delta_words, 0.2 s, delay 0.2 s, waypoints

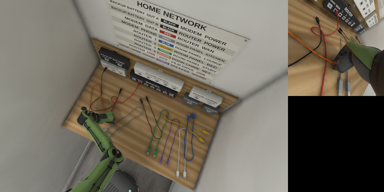R -228 1248 241, 8 98 -16, 92 -1 40, 1, tips 13 35 124, 17 59 125, 7 44 67, -10 40 59. Base. Camera 2063, -1 95 31, 100 1 0

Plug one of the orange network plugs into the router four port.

R up 40 tipaway 0 close 1t504513496i501487495m500501496r500502496 B500500500
